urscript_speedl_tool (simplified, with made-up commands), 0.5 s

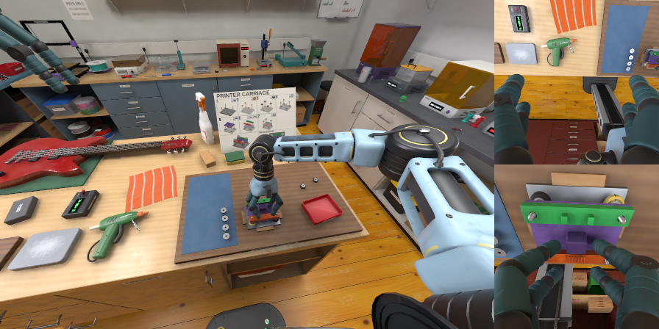R 57 500 282, 6 96 -29, 98 0 21, 33, tips 18 -25 131, 19 25 131, -19 24 131, -19 -24 131. L -372 96 282, 0 100 0, 98 0 17, 112, tips 19 66 131, 19 -66 131, -19 -66 131, -19 66 131. Base. Head -10 45. Camera 1448, 0 71 70, 100 0 0

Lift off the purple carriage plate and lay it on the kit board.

right: speedl(in_tool([0.001, -0.001, 0.003, 0.02, 0.00, 0.08]), a=5)
right: rq_move(244)
right: set_thumb([0.002, 0.019, 0.000])
right: set_index([0.000, -0.019, -0.001])
right: set_middle([0.000, -0.021, -0.001])
right: set_ring([0.000, 0.017, 0.000])
left: speedl(in_tool([0.000, 0.000, 0.000, 0.00, 0.00, 0.00]), a=5)
left: rq_move(0)
left: set_thumb([0.000, 0.000, 0.000])
left: set_index([0.000, 0.000, 0.000])
left: set_middle([0.000, 0.000, 0.000])
left: set_ring([0.000, 0.000, 0.000])
set_base([0.000, 0.000, 0.000])
set_head([0.00, 0.00])
